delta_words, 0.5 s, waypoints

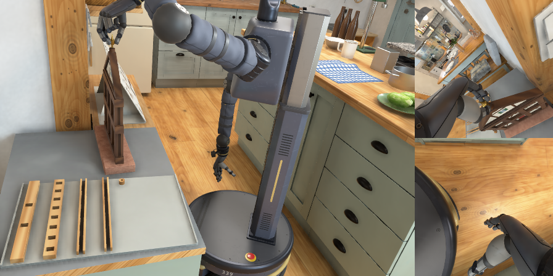R 235 1125 1623, 60 74 -31, -61 67 43, 96, tips 15 -12 123, 21 106 124, 4 106 125, -13 107 122, -28 104 102. L -265 307 1137, 0 100 -8, 93 3 38, 8, tips 14 -35 124, 23 -56 125, 6 -60 125, -10 -43 56, -22 -42 51. Base. Camera 1413, 6 48 88, 99 -12 0

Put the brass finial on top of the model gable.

R right 0 tipaway 0 L down 4 tipnear 1 tipleft 1 close 8t500492497i500501500m500506498r500500500l501501500 B500500500
